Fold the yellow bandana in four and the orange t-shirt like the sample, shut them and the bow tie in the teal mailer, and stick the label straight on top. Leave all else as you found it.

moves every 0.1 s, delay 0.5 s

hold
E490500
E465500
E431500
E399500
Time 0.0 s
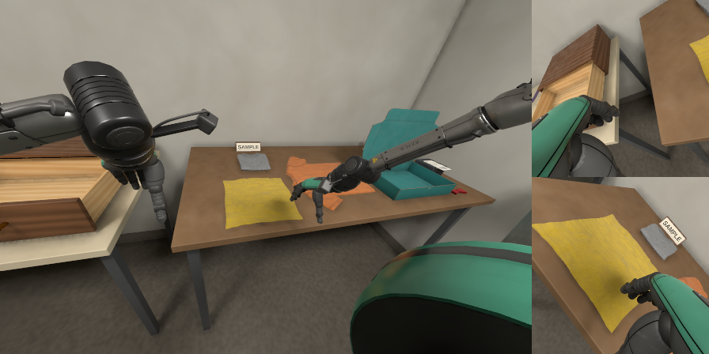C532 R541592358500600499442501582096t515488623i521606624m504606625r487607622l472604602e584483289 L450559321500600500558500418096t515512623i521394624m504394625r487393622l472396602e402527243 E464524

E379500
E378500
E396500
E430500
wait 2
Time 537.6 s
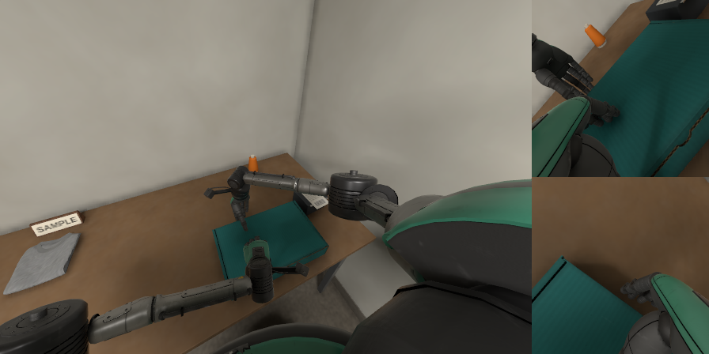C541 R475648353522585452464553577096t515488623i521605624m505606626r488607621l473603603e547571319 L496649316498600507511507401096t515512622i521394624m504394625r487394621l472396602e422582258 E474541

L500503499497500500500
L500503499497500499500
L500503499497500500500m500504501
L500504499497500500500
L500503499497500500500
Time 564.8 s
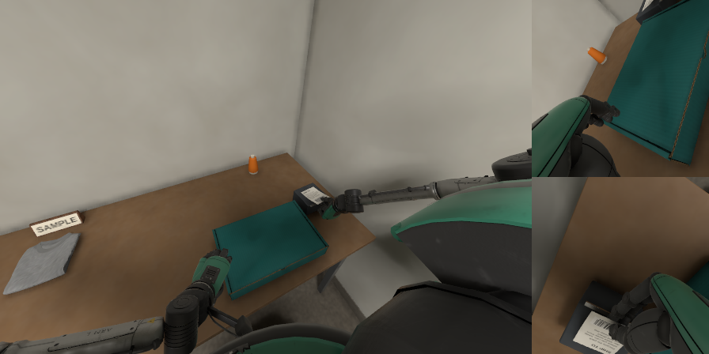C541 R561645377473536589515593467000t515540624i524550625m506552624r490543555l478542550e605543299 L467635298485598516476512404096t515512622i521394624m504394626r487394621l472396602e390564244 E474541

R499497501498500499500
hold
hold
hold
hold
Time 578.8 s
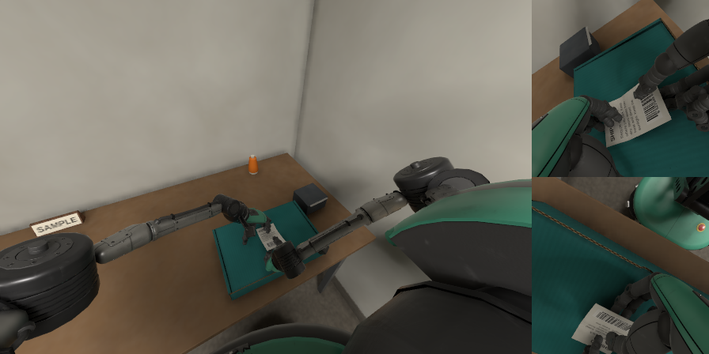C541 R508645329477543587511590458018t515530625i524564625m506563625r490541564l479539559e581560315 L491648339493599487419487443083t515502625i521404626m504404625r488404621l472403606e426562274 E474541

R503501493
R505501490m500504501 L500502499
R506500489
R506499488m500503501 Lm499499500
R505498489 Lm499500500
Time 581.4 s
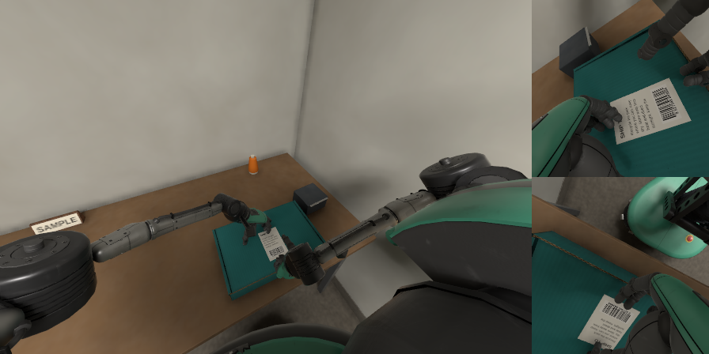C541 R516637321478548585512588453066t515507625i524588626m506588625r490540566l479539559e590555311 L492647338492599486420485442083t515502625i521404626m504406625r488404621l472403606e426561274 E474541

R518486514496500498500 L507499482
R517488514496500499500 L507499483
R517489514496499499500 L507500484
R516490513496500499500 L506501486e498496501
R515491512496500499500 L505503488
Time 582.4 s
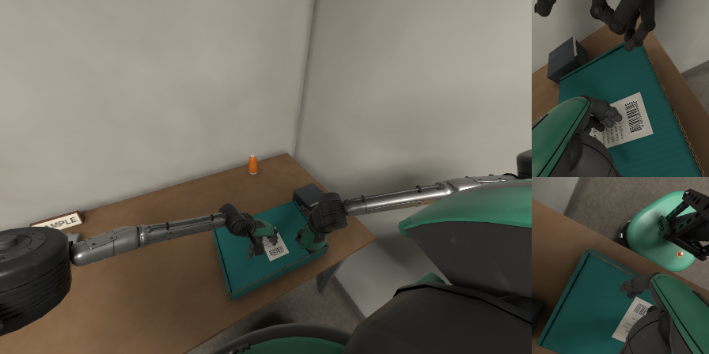C541 R532624333479561576515579441096t515488623i524606624m506606626r490540566l479539559e608539297 L497646325492599486420485442083t515502625i521404626m504404625r488404621l472403606e420557274 E474541

hold
hold
hold
L500501500
L500502500
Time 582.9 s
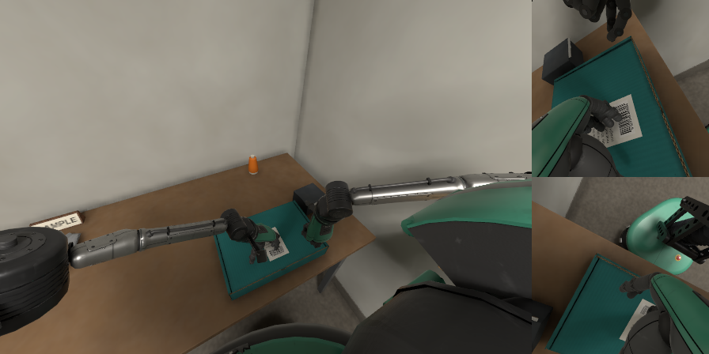C541 R536622336480564574516577438096t515488623i524606624m506606626r490540566l479539559e610537293 L498647322492599485420485442083t515502625i521404626m504404625r488404621l472403606e420557273 E474541

L500503500
L500503500
L501504500501501500500
L501504500
L500504500
L500505500
hold
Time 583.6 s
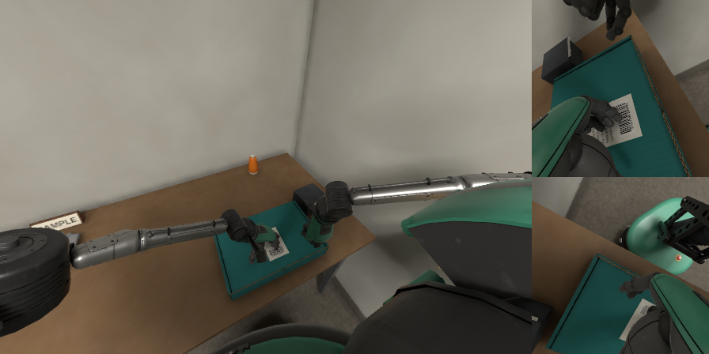C541 R536622336480564574516577438096t515488623i524606624m506606626r490540566l479539559e610537293 L498648322492599485420485442083t515502625i521404626m504404625r488404621l472403606e420558273 E474541

L500500500500500500500m500497501
L499500499m500496502
L499500500m501496501
Lm501496501
hold
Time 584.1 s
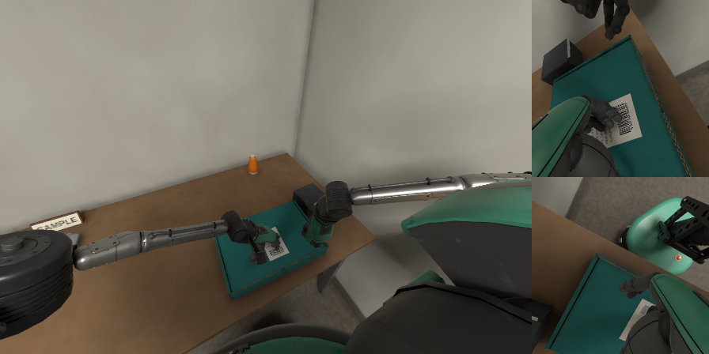C541 R536622336480564574516577438096t515488623i524606624m506606626r490540566l479539559e610537294 L499649323493599487419486443082t515502625i521404626m504406624r488404621l472403606e421559273 E474541

Lm500496500
hold
hold
hold
hold
Lm499496500
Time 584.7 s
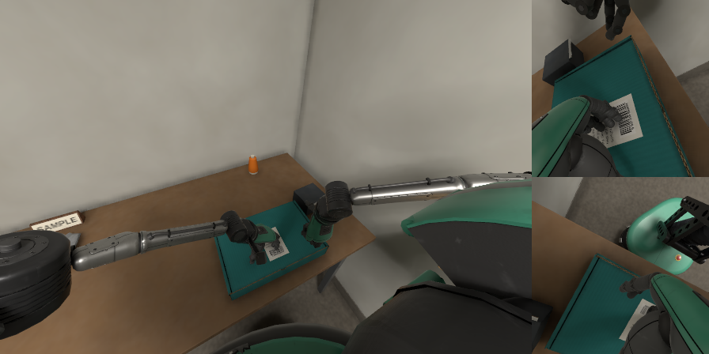C541 R536622336480564574516577438096t515488623i524606624m506606626r490540566l479539559e610537294 L498648323493599487419487443083t515502625i521404626m504404625r488404621l472403606e420559273 E474541

hold
hold
hold
hold
Lm500497500
hold
hold
hold
Lm500498500
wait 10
L500502499499500501500
hold
L499502499m500499500
L499503499499500500500
hold
hold
Lm500499501
hold
L499503500
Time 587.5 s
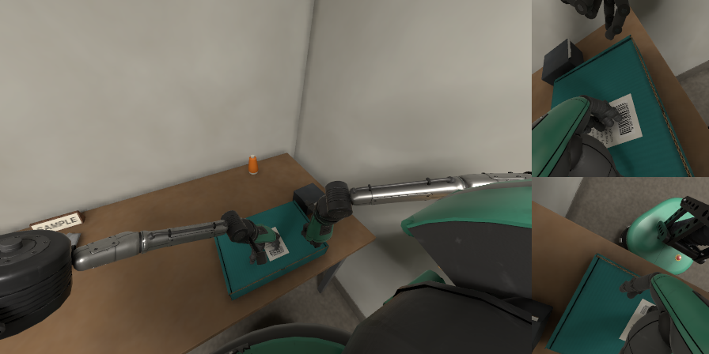C541 R536622336480564574516577438096t515488623i524606624m506606626r490540566l479539559e610537294 L498648323493599487419487443084t515502625i521404626m504403625r488404621l472403606e420559273 E474541

L498503501
L497503503m500499501
L496503505
L495504506
L495504507m498498501
L494504508
L494504508m497497501
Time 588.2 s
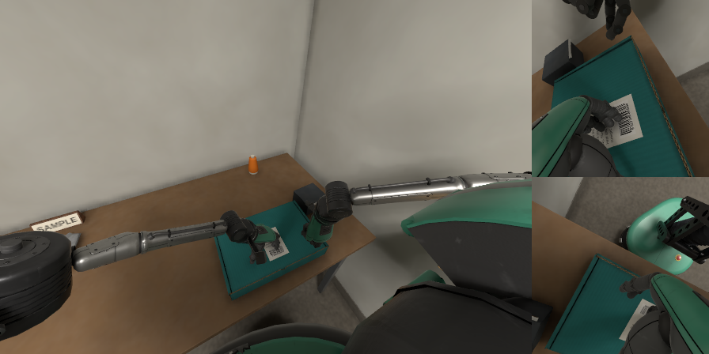C541 R536622336480564574516577438096t515488623i524606624m506606626r490540566l479539559e610537294 L498649323494599487419487443083t515502625i521404626m504404625r488404621l472403606e420559273 E474541

L494504508
L494504509
L494504509m497496501
L494504508
L494504508m497496501
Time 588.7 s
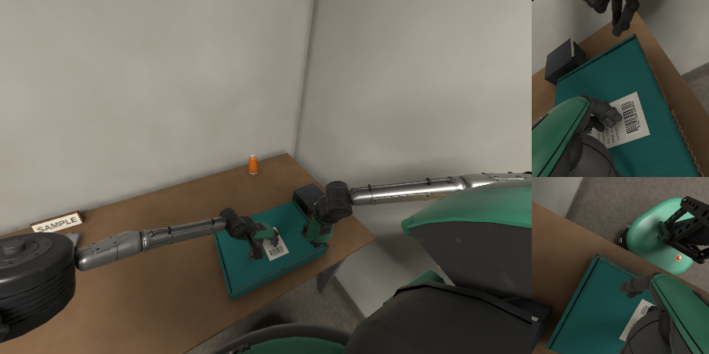C541 R536622336480564574516577438096t515488623i524606624m506606626r490540566l479539559e610537294 L497649326494599487419488443083t515502625i521404626m505405625r488404621l472403606e421560273 E474541

L495504508
L495504508
L495504507
L495504507
L495504506m497496501
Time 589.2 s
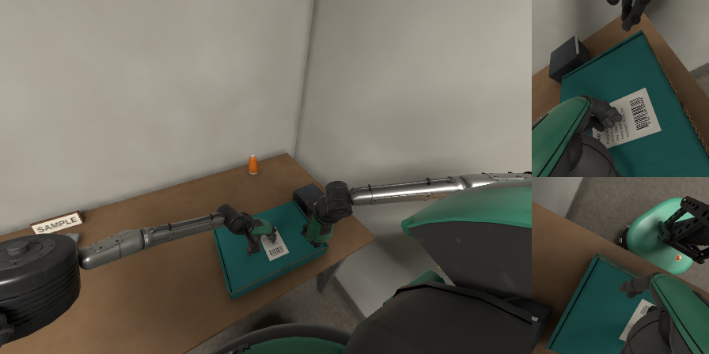C541 R536622336480564574516577438096t515488623i524606624m506606626r490540566l479539559e610537294 L495648330494599487419488443083t515502625i521404626m504404625r488404621l472403606e422560273 E474541

L495504505
L496504503
Lm498496500
hold
hold
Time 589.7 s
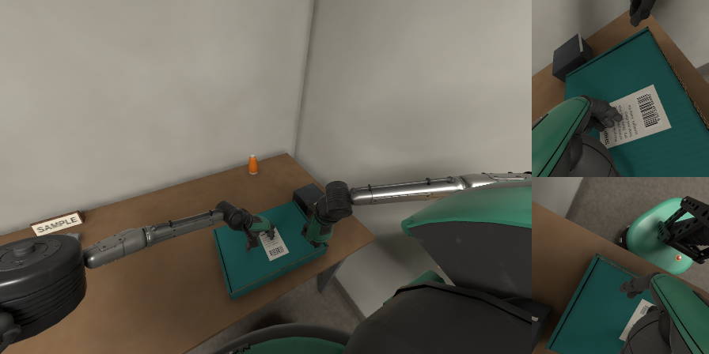C541 R536622336480564574516577438096t515488623i524606624m506606626r490540566l479539559e610537294 L494648333494599487419488443083t515502625i521404626m504405625r488404621l472403606e423561273 E474541

Lm499498501
Lm500499501
L497504500m500500501
L493503502
L490503503m500501501
L488503502
L489503500m500503501
L489503497
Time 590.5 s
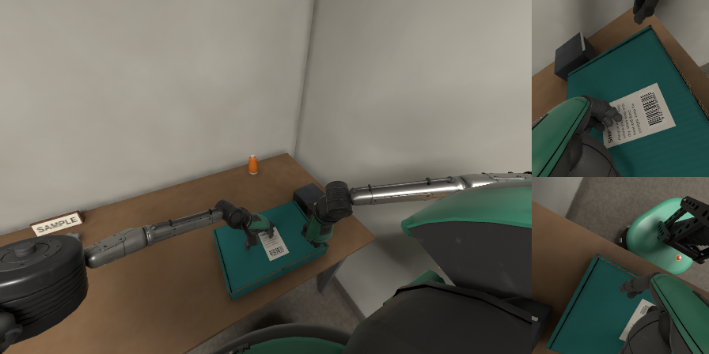C541 R536622336480564574516577438096t515488623i524606624m506606626r490540566l479539559e610537294 L494648334494599488419488443085t515502625i521404626m503402625r488404621l472403606e423562273 E474541

L491502495m499505501
L492502493m499507500
L494502491
L497502491m500507500
L500501491m501506500
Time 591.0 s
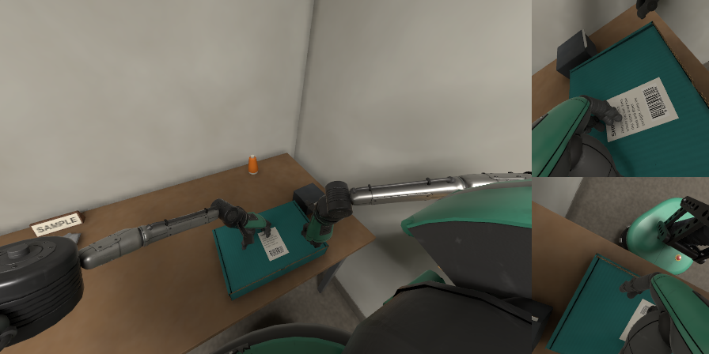C541 R536622336480564574516577438096t515488623i524606624m506606626r490540566l479539559e610537294 L490648335494599488419488443085t515502625i521404626m504400625r488404621l472403606e421562272 E474541

L503501490
L504501489
L504501490
L504501489m501502501
L504501489m501501501
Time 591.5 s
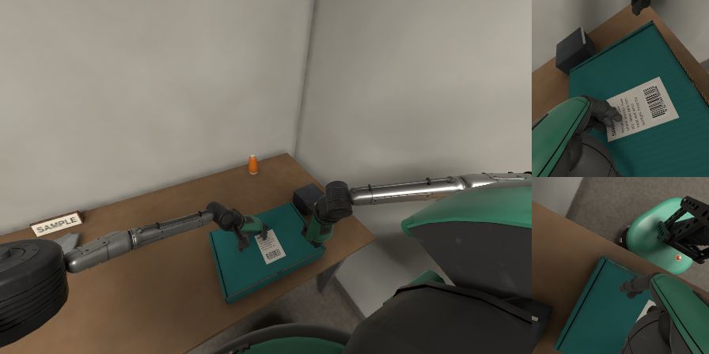C541 R536622336480564574516577438096t515488623i524606624m506606626r490540566l479539559e610537293 L488648332493599487419487443084t515502625i521404626m503404625r488404621l472403606e418561271 E474541

L505501489
L505501489m500500501
L505501488
L505501488m500499500
L505502489m501499500
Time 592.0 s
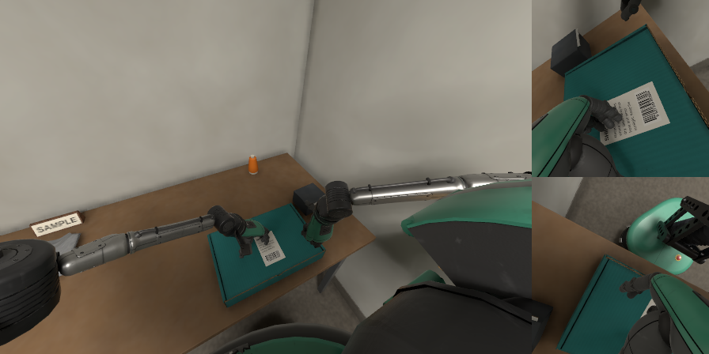C541 R536622336480564574516577438096t515488623i524606624m506606626r490540566l479539559e610537293 L490648327493599487419487443082t515502625i521404626m504406625r488404621l472403606e416560270 E474541

L505501489
L504501489m501498500
L504501489
L505501489
L506501490
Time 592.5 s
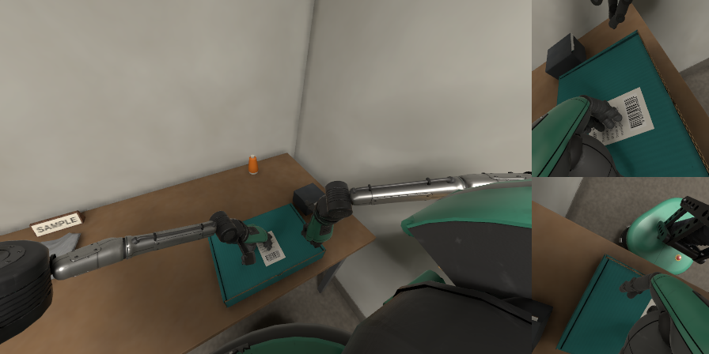C541 R536622336480564574516577438096t515488623i524606624m506606626r490540566l479539559e610537293 L492648322493599487419487443082t515502625i521404626m504406626r488404621l472403606e415560270 E474541

L507501492
L509501495
L511502498m501499500
L512502501
L511502503
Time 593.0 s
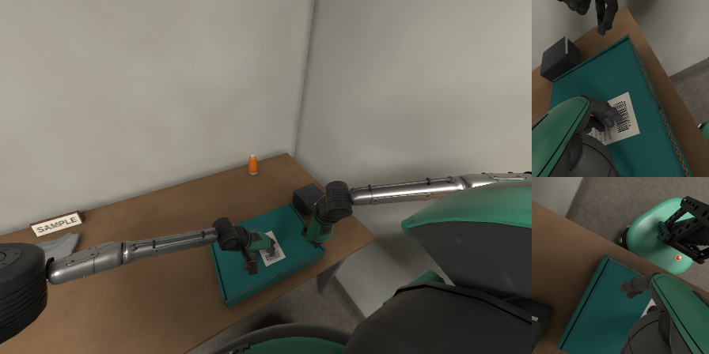C541 R536622336480564574516577438096t515488623i524606624m506606626r490540566l479539559e610537293 L494648316493599487419487442083t515502625i521404626m504404625r488404621l472403606e413560269 E474541

L512502504m500496501
L512503505m500495501
L511503505m500494501
L511503505m500492501
L510503506m500490501
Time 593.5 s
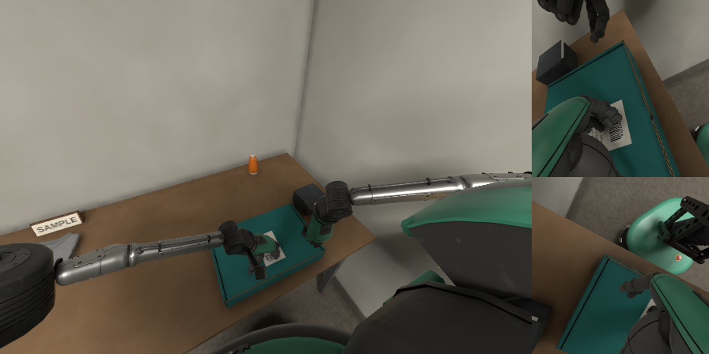C541 R536622336480564574516577438096t515488623i524606624m506606626r490540566l479539559e610537294 L498649315493599487419486442082t515502625i521404626m504407625r488404621l472403606e416561270 E474541

L509503507
L505504509m500489501
L502504510m499488500
L498503511m499487500
L496503511m498487500
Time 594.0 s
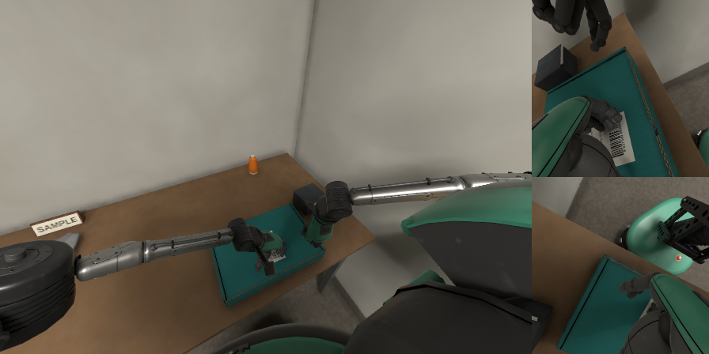C541 R536622336480564574516577438096t515488623i524606624m506606626r490540566l479539559e610537294 L504649317493599487419487442081t515502625i521404626m504409625r488404621l472403606e421562272 E474541

L495503511m498491500
L494503512
L493503512m498495501
L493503512m498497501
L493504512m497499501
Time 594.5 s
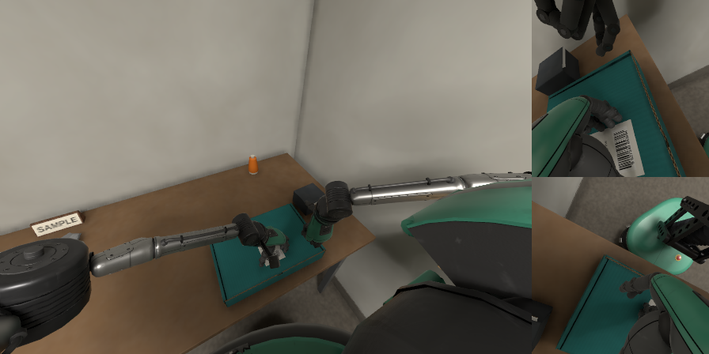C541 R536622336480564574516577438096t515488623i524606624m506606626r490540566l479539559e610537294 L506649321494599487419487443083t515502625i521404626m505404625r488404621l472403606e424563273 E474541

L493504513m497501501
L493504512m497502501
L493504512m497502501
L493504512m497503501
L493504512m496503501
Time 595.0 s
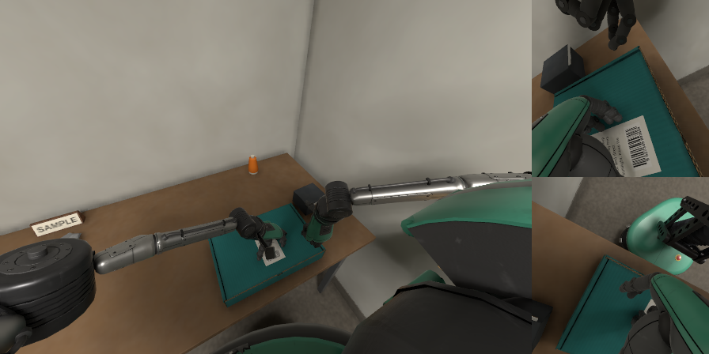C541 R536622336480564574516577438096t515488623i524606624m506606626r490540566l479539559e610537294 L504648326494599487419488443086t515502625i521404626m505398625r488404621l472403606e425564273 E474541

L493504511
L492504511m497502501
L492503511
L492503510
L493504509m498500500
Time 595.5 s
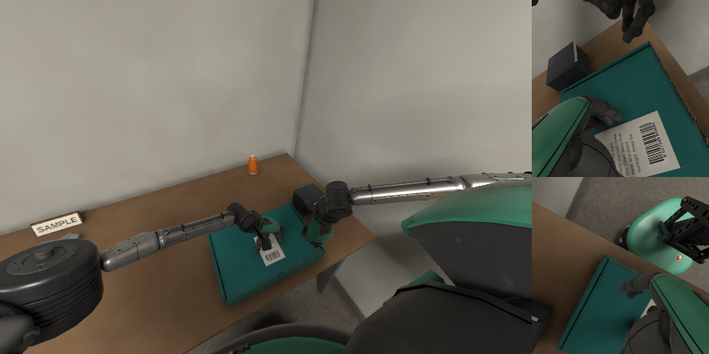C541 R536622336480564574516577438096t515488623i524606624m506606626r490540566l479539559e610537294 L502648331494599487419488443085t515502625i521404626m505401625r488404621l472403606e427564273 E474541

L492504507
L490503505
L489502503m498498501
L489502500
L489502498
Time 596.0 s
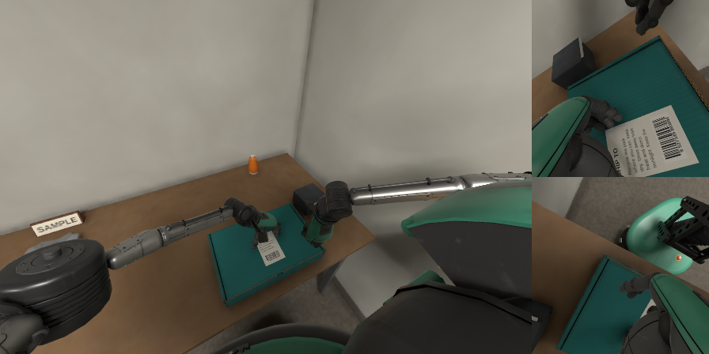C541 R536622336480564574516577438096t515488623i524606624m506606626r490540566l479539559e610537294 L500648336494599487419488443083t515502625i521404626m504405626r488404621l472403606e429565274 E474541

L489503497
L490502497m499504501
Lm500505501
Lm501507501
Lm501507500
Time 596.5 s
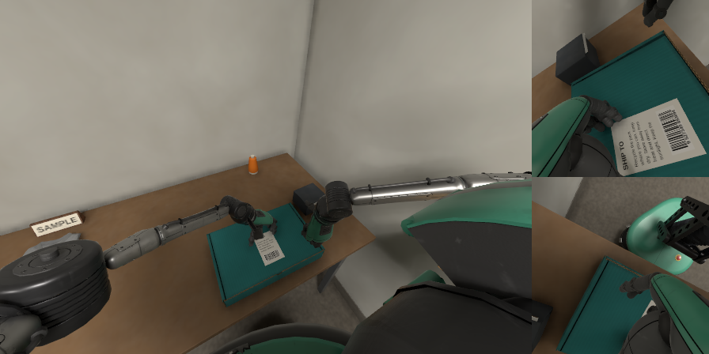C541 R536622336480564574516577438096t515488623i524606624m506606626r490540566l479539559e610537294 L497648338494599487419488443085t515502625i521404626m503402625r488404621l472403606e428565273 E474541

Lm501508500
Lm501508500
hold
hold
Lm501505501
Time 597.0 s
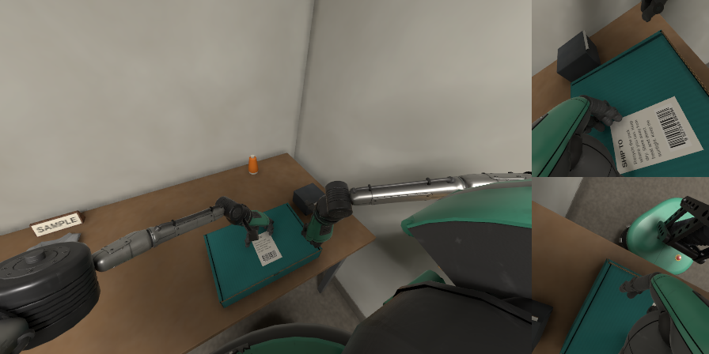C541 R536622336480564574516577438096t515488623i524606624m506606626r490540566l479539559e610537293 L494648337494599487419488443086t515502625i521404626m502400625r488404621l472403606e425565272 E474541

hold
Lm501504501
hold
Lm501503500
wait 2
Lm501502500
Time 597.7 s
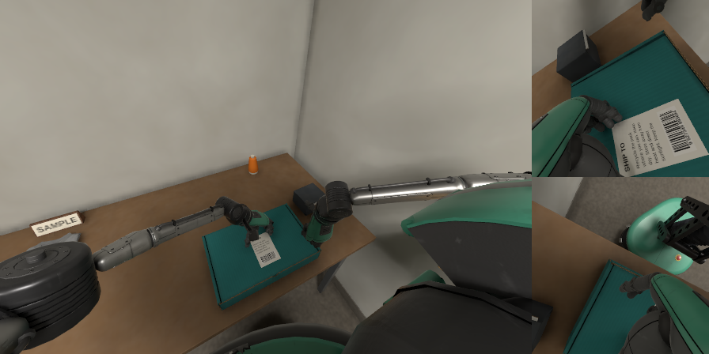C541 R536622336480564574516577438096t515488623i524606624m506606626r490540566l479539559e610537293 L494648337493599487419487443083t515502625i521404626m504406625r488404621l472403606e426565272 E474541

hold
L499502499499500501500
Lm500501501
hold
hold
Lm500500501
L499502499
hold
hold
Lm501500500
Lm501499500
hold
hold
hold
Lm500499501
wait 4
Lm500498501
hold
Lm500498500
hold
hold
hold
Lm500498501
hold
Lm500497501
hold
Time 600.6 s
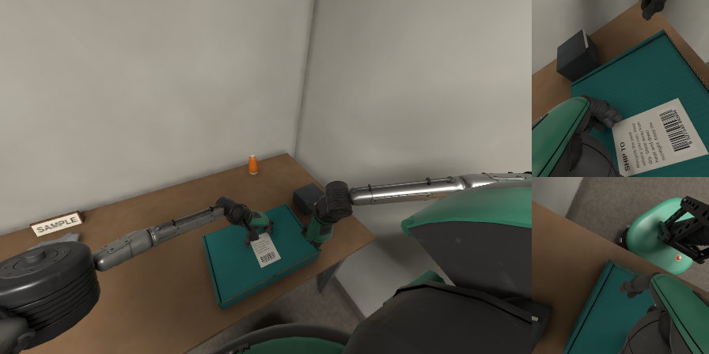C541 R536622336480564574516577438096t515488623i524606624m506606626r490540566l479539559e610537294 L493648337493599487419487443083t515502625i521404626m504404625r488404621l472403606e426565272 E474541

hold
Lm500497500
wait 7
L499493499t500506500i500494500m500490501r500494500l500496498
L499487497t501510499m500484500r500493500l499492496
L499482496i500492499m500484499r500493500
L498482495500502500500m500489498r500494500l500496498
L495485493500506499500
L495488490501509499500m500499499
L493492487501511499500m500502499
L492492484501513499500m500504500
L490493481501514498500m500505500
L490493478501514498500m501504500
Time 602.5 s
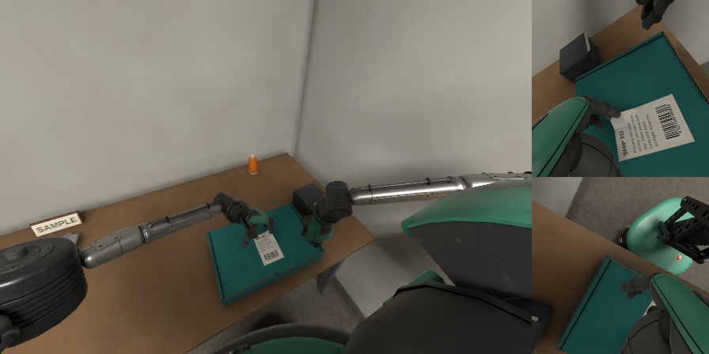C541 R536622336480564574516577438096t515488623i524606624m506606626r490540566l479539559e610537293 L492643335492599486419486443096t515512623i521396625m504388625r487395622l472396602e422562272 E474541

L488494476501514499500m501503501
L488495475500515499500m500502501e482496490
L487496475500515499500m500502501
L487498475500516498500
L487499476501516498500
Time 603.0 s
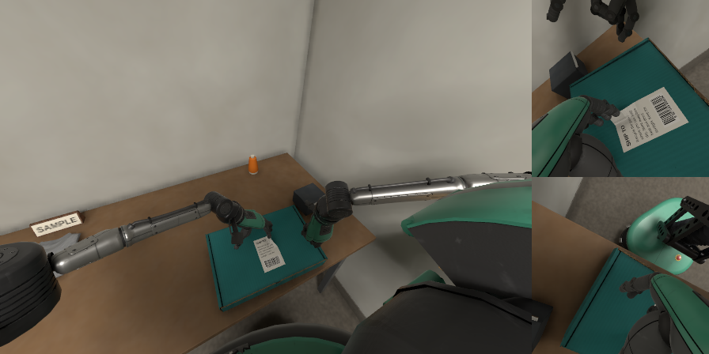C541 R536622336480564574516577438096t515488623i524606624m506606626r490540566l479539559e610537293 L489638328492599490409488460096t516512623i521394624m504390624r487393622l472396602e414561269 E474541

L487500476500515498500
L487501476500515498500
L488503476500515498500
L488505478500515498500
L488506479500514498500
